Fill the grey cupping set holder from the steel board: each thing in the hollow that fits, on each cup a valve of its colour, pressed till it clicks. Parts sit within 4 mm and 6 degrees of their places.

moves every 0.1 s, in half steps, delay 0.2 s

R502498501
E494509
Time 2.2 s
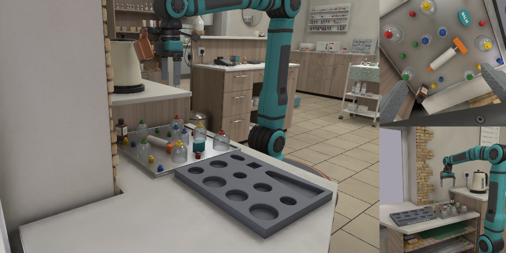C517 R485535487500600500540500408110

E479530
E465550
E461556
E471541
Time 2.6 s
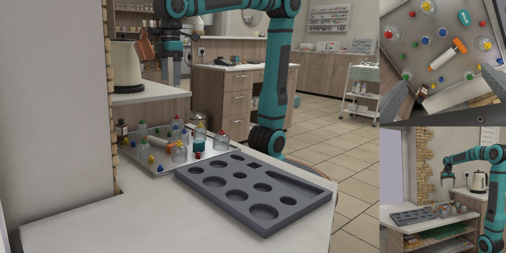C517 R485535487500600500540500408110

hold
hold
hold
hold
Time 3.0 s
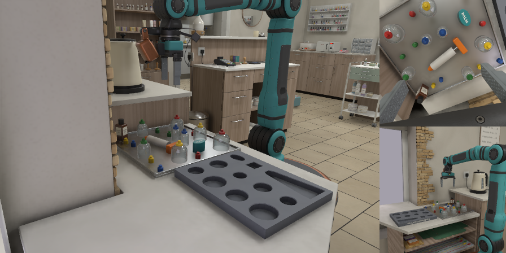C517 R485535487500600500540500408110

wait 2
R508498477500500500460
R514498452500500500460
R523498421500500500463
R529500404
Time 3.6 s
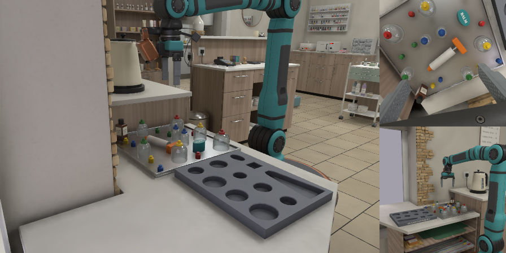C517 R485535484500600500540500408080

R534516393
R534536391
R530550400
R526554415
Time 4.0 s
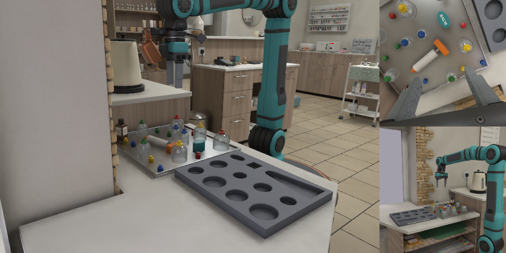C517 R490537467500600501540501408065

R519550441
R513544464
R506528485
hold
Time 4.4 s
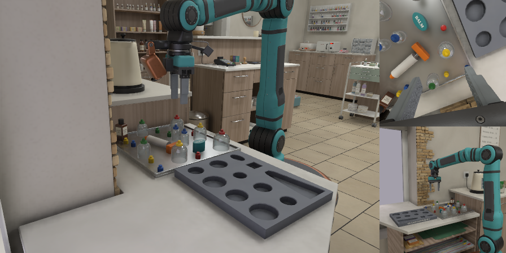C517 R494546455500600501540501408065

hold
hold
hold
hold
hold
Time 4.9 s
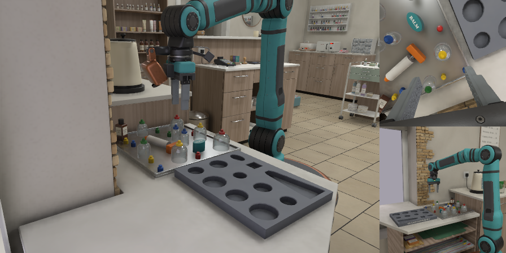C517 R494548454500600500540500408065

R503496503
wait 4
R500516504
R500536504
R501564503
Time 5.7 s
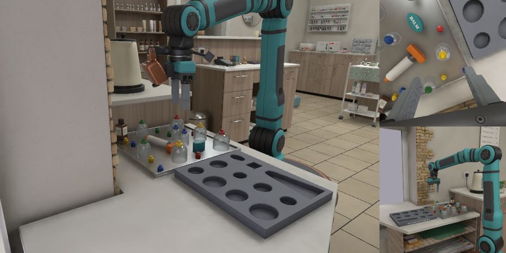C517 R494548455500600500540500408065

R501582503
R501594503
R501594503
R501576503
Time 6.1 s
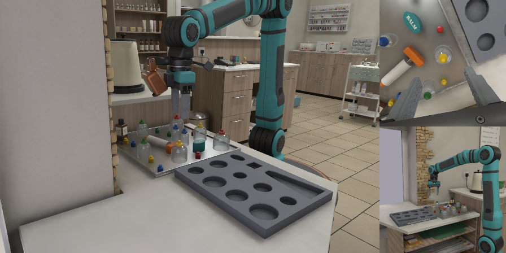C517 R494559455500600500540500408065

R503554503
R501528503
R501512503
hold
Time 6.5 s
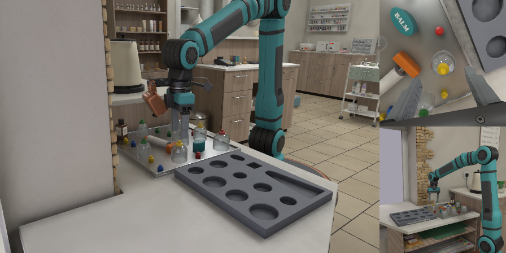C517 R494571455500600500540500408065

hold
hold
R502520501
R500544500
R500560500
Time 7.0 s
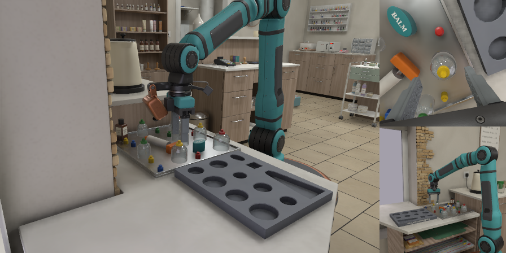C517 R494572455500600500540500408065

R500562500
R502550501
R502536501
hold
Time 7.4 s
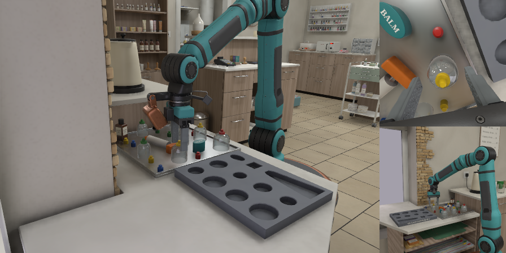C517 R494582455500600500540500408065

R501506503
hold
R501498503499500502460
R501498503499500502460
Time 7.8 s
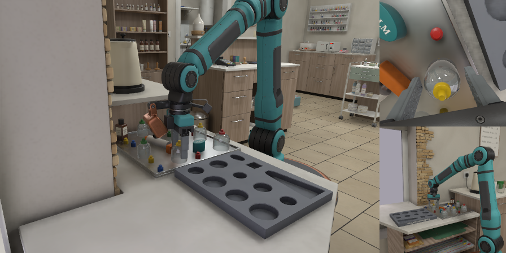C517 R494586455500600500540500408065

R501498503500500500460
R501498503500500500490
R499498502500500500490
R499498502500500500490
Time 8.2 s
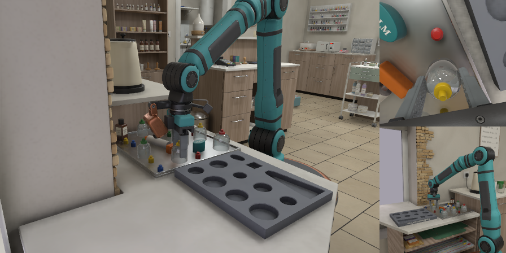C517 R494586455500600500540500408048

hold
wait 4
R505480498
R510464487
R527450462
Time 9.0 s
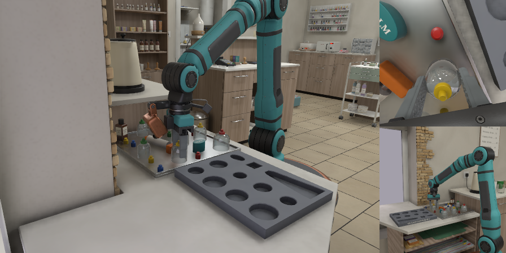C517 R494585455500600500540500408048

R543452436
R558460412
R567470396
R572480389
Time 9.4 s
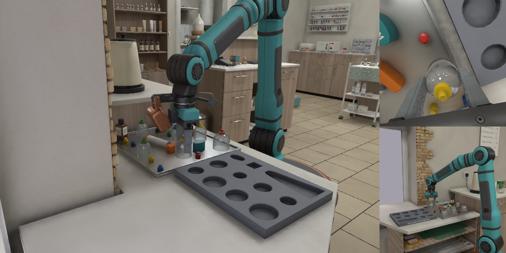C517 R498579448500600501540501408048

R573488388
R575496388
R573500386
R575502387
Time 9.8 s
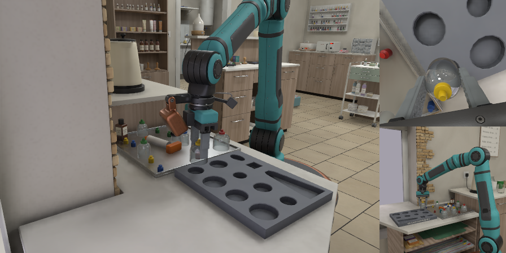C517 R511576427500600501540501408048

R573504388
R569504397
R561506409
R549506428
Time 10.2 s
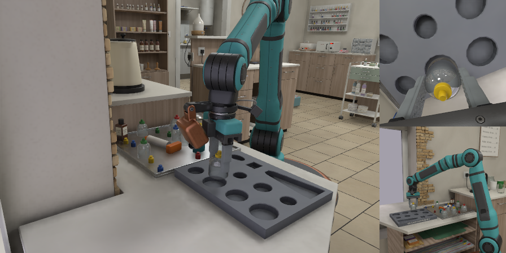C517 R522577411500600501540501408048

R536506448
R522504470
hold
hold
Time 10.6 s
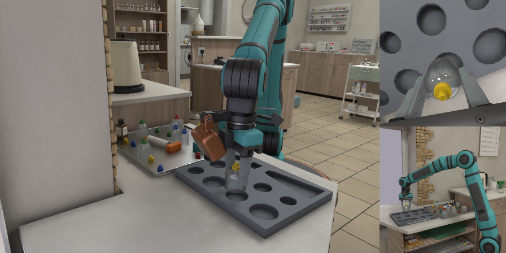C517 R530578398500600501540501408048

hold
hold
R500506500
R500514500
R500524500
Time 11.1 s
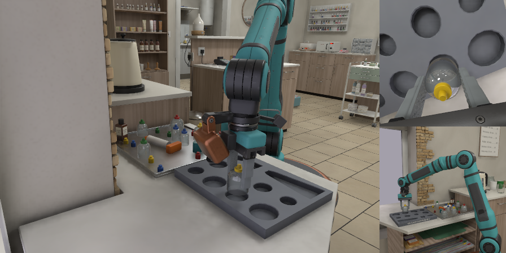C517 R530579398500600500540500408048

R502528501
R501526503
R501522503
hold
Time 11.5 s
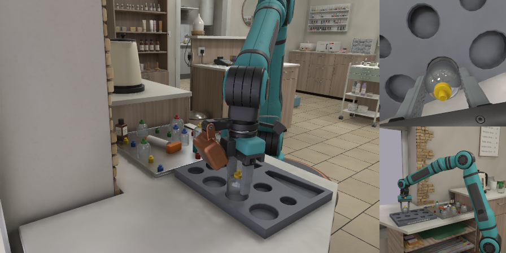C517 R530583397500600501540500408048

hold
hold
hold
R502498501500500500512
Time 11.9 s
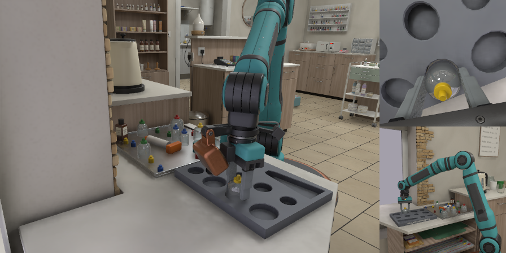C517 R530585398500600500540500408048

hold
hold
hold
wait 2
R499478502
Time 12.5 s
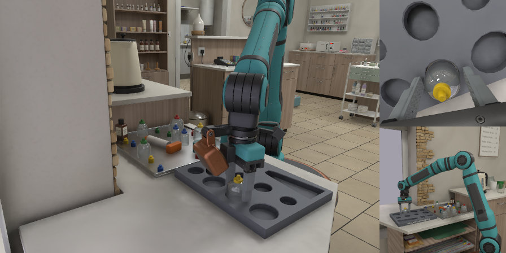C517 R530585397500600501540500408060

R499454502
R500422504
R501402513
R500402539
R499414572
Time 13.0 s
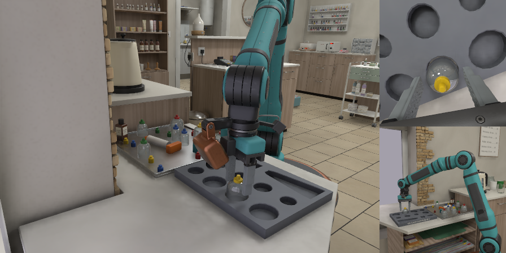C517 R530578398500600500540500408060

R499440602
R499464622500500500513
R502484632
R500494635
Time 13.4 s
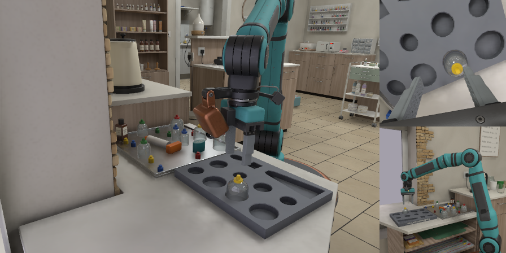C517 R530566407500600500540500408060

R500496635
R500498635
R502498636
R501498638
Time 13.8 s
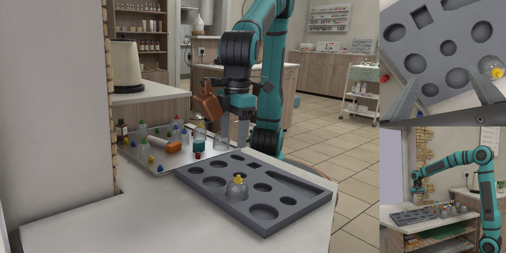C517 R530564431500600500540500408073

R499498637
R499500637
R500506635
R501512633
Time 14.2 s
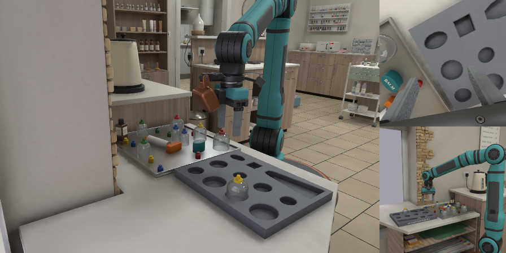C517 R529564450500600500540500408073

R501518623
R500522607
R500528576
R500532546
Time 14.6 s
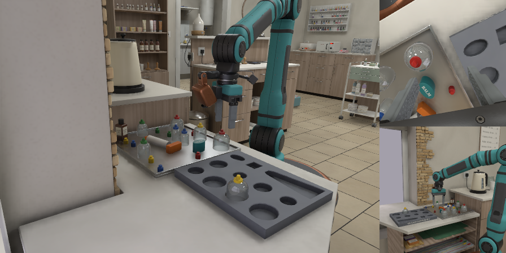C517 R529566474500600500540500408073

R501524522
hold
hold
R501500503
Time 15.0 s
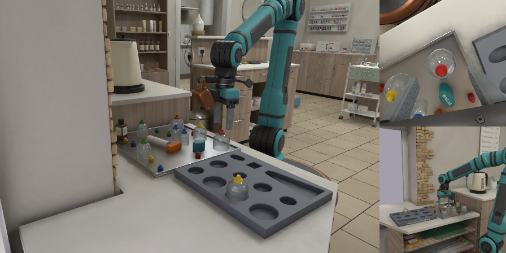C517 R529571482500600500540500408073

hold
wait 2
R500522500
R500546500
R502564501
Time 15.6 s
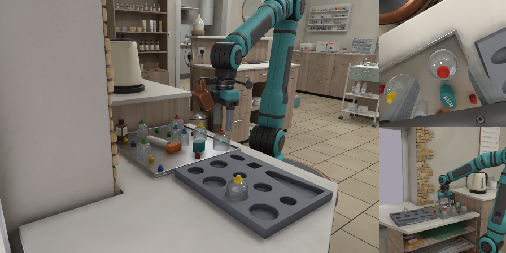C517 R529572482500600500540500408073

R502564501
R503552503
R501536503
R501522503
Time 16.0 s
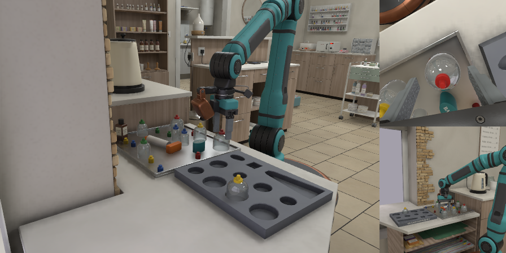C517 R529580482500600501540500408073

hold
hold
R502498501497500501460
R502498501499500502460
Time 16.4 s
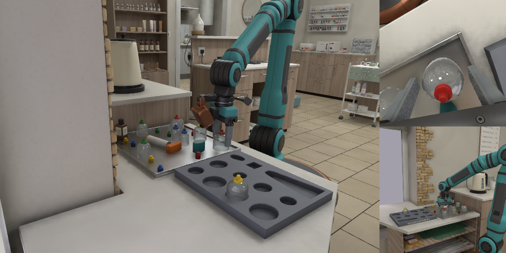C517 R529586482500600500540500408073

R502498501500500500460
R500498500500500500490
R500498500500500500490
R499498502500500500490
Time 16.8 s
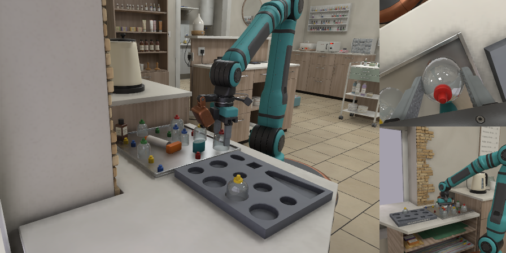C517 R529586482500600500540500408056

hold
hold
R502498501
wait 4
R501478498
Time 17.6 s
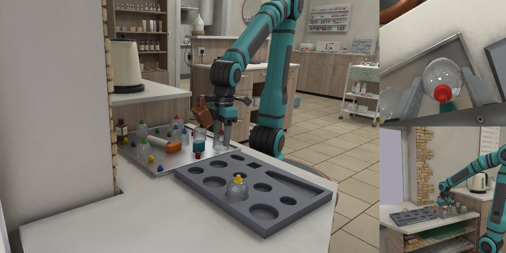C517 R529586482500600500540500408056

R502458490
R506436466
R510428437
R514426408
R515428391
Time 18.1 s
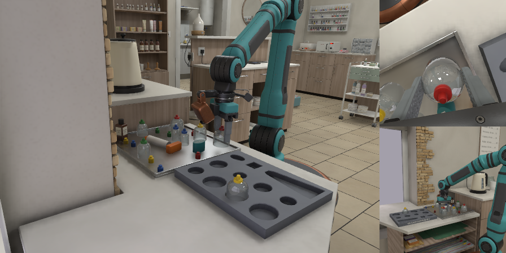C517 R529581480500600500540500408056

R517430381
R518434377
R517442375
R519452371
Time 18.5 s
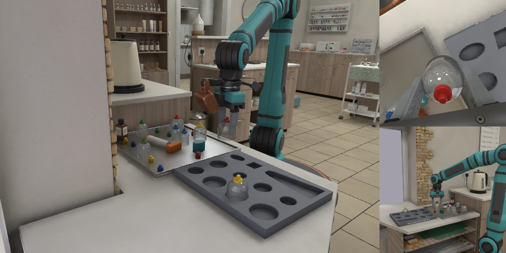C517 R532567461500600501540501408056

R518466368
R518478364
R518488364
R519494362
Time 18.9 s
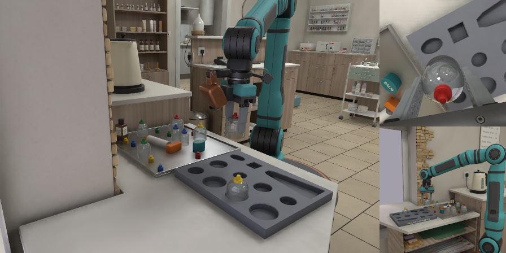C517 R534560439500600501540501408056

R520498363
R520502363
R518508364
R519516366
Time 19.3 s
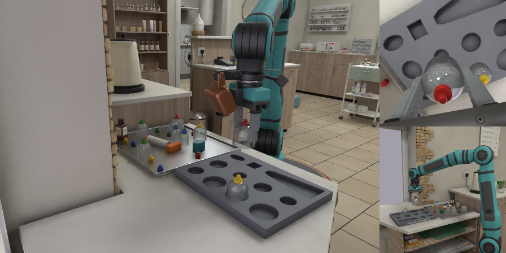C517 R537559419500600501540501408056

R517532370
R517548376
R513564399
R510572426
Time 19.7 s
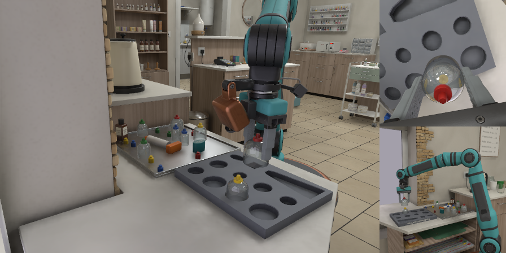C517 R540563394500600501540501408056

R507568459
R504556482
R502534496
hold
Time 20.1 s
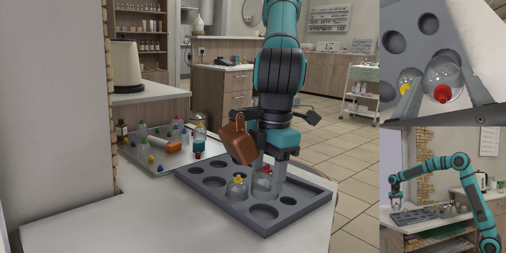C517 R542575382500600501540501408056

R501504503
hold
hold
hold
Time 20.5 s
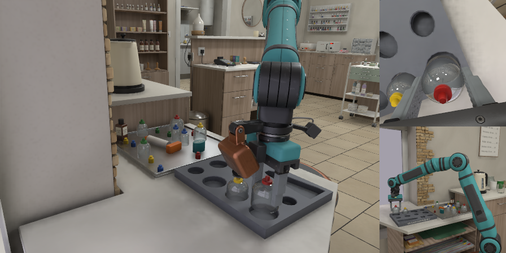C517 R542578382500600500540500408056

R500506500
R500514500
R500524500
R501526503
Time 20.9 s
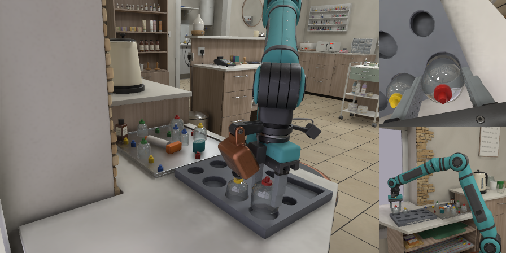C517 R542579382500600500540500408056

R501526503
R501520503
R501512503
R501504503
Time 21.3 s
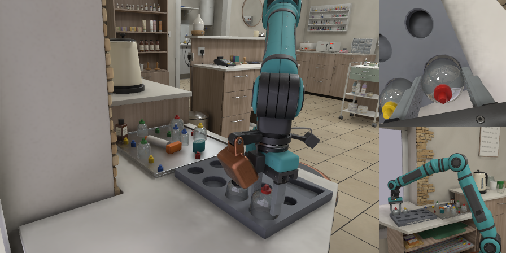C517 R542584382500600500540500408056

hold
hold
R501496503500500500511
hold
hold
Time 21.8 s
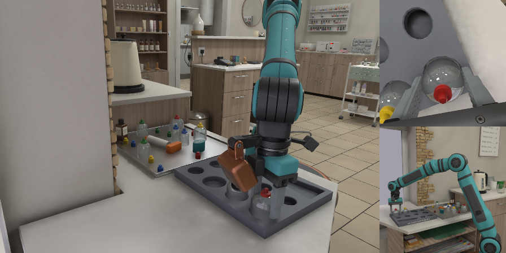C517 R542585382500600500540500408056

hold
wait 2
R500478500
R499454502
R499420502
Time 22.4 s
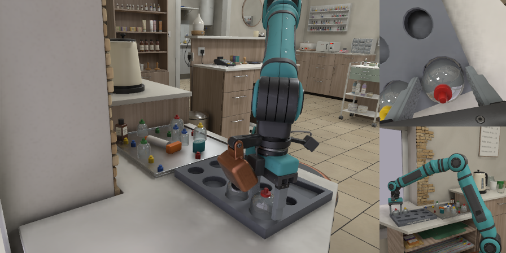C517 R542585382500600501540500408067

R499396506
R492384523500494500500
R484386543500488500500
R471412575500480500500
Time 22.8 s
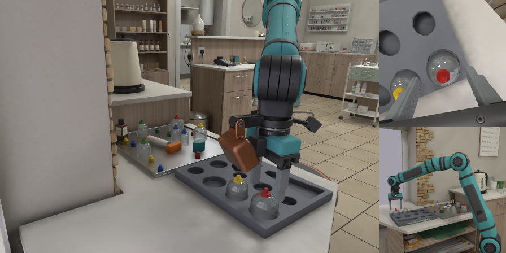C517 R541573382500600500540500408067

R460442600500476500481
R453470620500472500500
R448486629500472500500
R450492631500472500500
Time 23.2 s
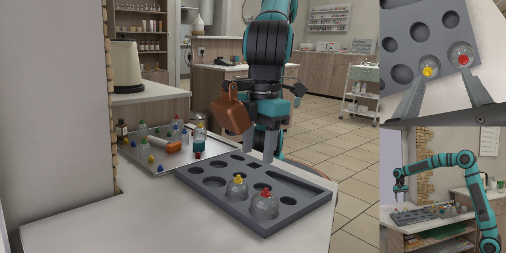C517 R535559396500600500551500414048

R448496631500472500500
R448496630500472500500
R448498632502472501500
R449498632502472501500
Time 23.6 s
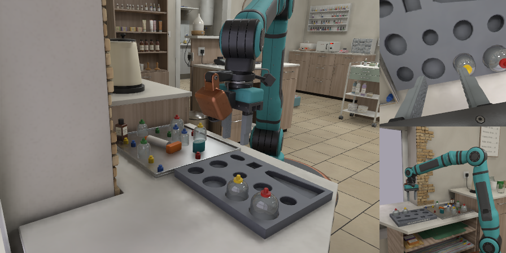C517 R527559417501600500565499424048

R448498631501472501500
R449500630501472501500
R448502630500472500500
R449506631500472500500
